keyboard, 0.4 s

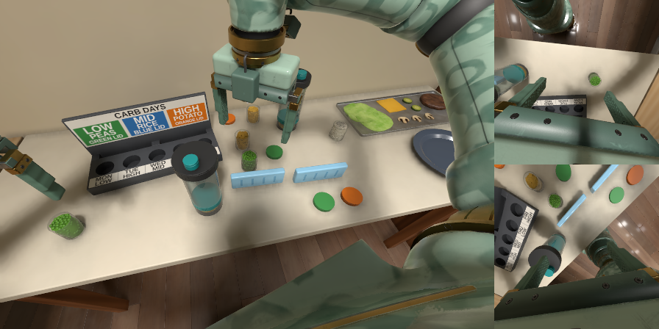R 11 238 282, 0 100 1, 91 1 -41, 110. L -358 269 160, 0 100 0, -100 0 -8, 110. Base. Head -26 51. Camera 529, 0 78 63, 100 0 0

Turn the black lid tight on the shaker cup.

R> d7
